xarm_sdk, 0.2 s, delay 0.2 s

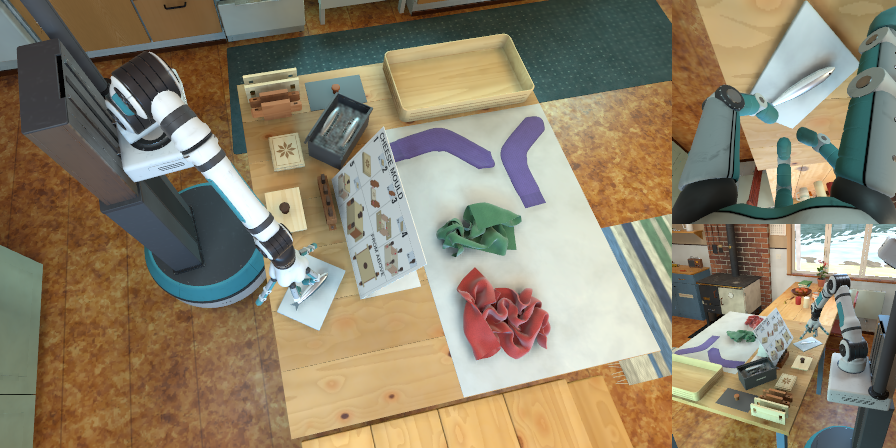R 333 -530 107, 10 -18 -98, 48 -85 21, 32, tips 0 -24 132, 111 -36 131, 14 19 132, -14 19 132, -111 -36 131. Base. Camera 326 -839 1252, 14 36 -92, 95 -32 2
arm.set_servo_cartesian([333.3, -530.3, 107.2, 168.1, 0.1, 29.6])
arm.set_gripper_position(170)
arm.move_thumb(0.0, -24.0, 132.3)
arm.move_index(110.8, -36.2, 131.1)
arm.move_middle(13.7, 19.2, 132.2)
arm.move_ring(-14.0, 19.4, 132.4)
arm.move_little(-111.3, -36.1, 130.7)
base.move(0.0, 0.0, 0.0)

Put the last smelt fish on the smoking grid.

arm.set_servo_cartesian([344.7, -554.3, 49.8, 179.4, 0.2, 27.9])
arm.move_thumb(0.0, -23.5, 132.3)
arm.move_index(112.4, -36.8, 129.5)
arm.move_middle(13.7, 18.8, 132.1)
arm.move_ring(-13.6, 19.0, 132.4)
arm.move_little(-112.5, -36.4, 129.4)
base.move(0.0, 0.1, 0.0)
